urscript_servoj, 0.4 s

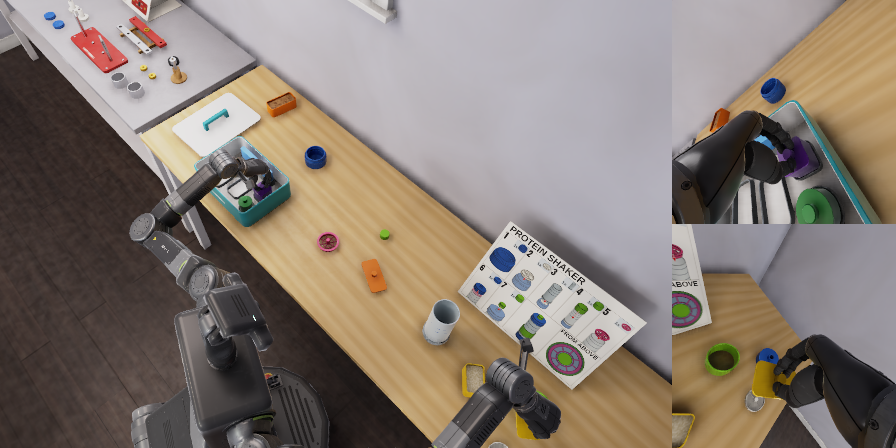R joints 116 36 -93 59 -117 92 -115, 655 -364 236, 0 -3 -100, 68 -73 2, 10, tips 15 32 124, 24 55 126, 6 59 126, -10 43 56, -22 42 51. L joints 124 123 -97 108 76 -73 7, 270 633 78, 1 1 -100, -92 -39 -1, 13, tips 16 -31 125, 25 -58 125, 7 -59 126, -10 -43 56, -22 -42 51. Torso joints 232. Base. Camera 145 -409 1435, 19 50 -84, 93 -36 0
servoj([2.0169, 0.6198, -1.6152, 1.0324, -2.0359, 1.6109, -2.0045]) # right
rq_move(229) # right
set_thumb([0.015, 0.032, 0.124]) # right
set_index([0.024, 0.055, 0.126]) # right
set_middle([0.006, 0.059, 0.126]) # right
set_ring([-0.010, 0.043, 0.056]) # right
set_little([-0.022, 0.042, 0.051]) # right
servoj([2.1668, 2.1477, -1.6977, 1.8893, 1.3185, -1.2770, 0.1229]) # left
rq_move(220) # left
set_thumb([0.016, -0.031, 0.125]) # left
set_index([0.025, -0.058, 0.125]) # left
set_middle([0.007, -0.059, 0.126]) # left
set_ring([-0.010, -0.043, 0.056]) # left
set_little([-0.022, -0.042, 0.051]) # left
set_torso([0.232])
set_base([0.000, 0.000, 0.0000])

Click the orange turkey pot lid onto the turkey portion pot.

servoj([1.9138, 0.5348, -1.6390, 1.2128, -2.0642, 1.6453, -1.7204]) # right
rq_move(255) # right
set_thumb([0.016, 0.041, 0.122]) # right
set_index([0.023, 0.051, 0.124]) # right
set_middle([0.006, 0.054, 0.124]) # right
set_ring([-0.011, 0.043, 0.056]) # right
set_little([-0.021, 0.042, 0.051]) # right
servoj([2.1741, 2.0780, -1.5820, 1.8950, 1.3834, -1.4014, 0.1202]) # left
rq_move(157) # left
set_thumb([0.016, -0.018, 0.124]) # left
set_index([0.024, -0.074, 0.125]) # left
set_middle([0.007, -0.075, 0.125]) # left
set_ring([-0.010, -0.040, 0.060]) # left
set_little([-0.022, -0.041, 0.054]) # left
set_base([0.000, 0.000, -0.0002])
